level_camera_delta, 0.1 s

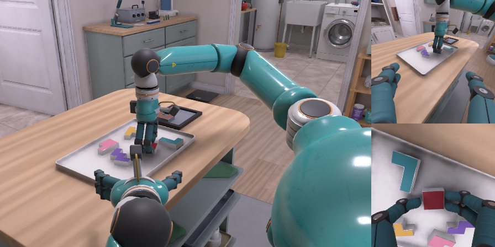R -91 447 791, 1 100 0, -14 0 -99, 41, tips 0 -30 130, 12 28 131, -12 28 131. L -84 365 526, -15 34 93, 99 2 15, 126, tips 0 75 145, 12 -74 147, -12 -74 147. Base. Camera 461, 1 43 90, 100 -1 0

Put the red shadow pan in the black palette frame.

R500500500500500500491t500507500i500496500m500496500 B500500500
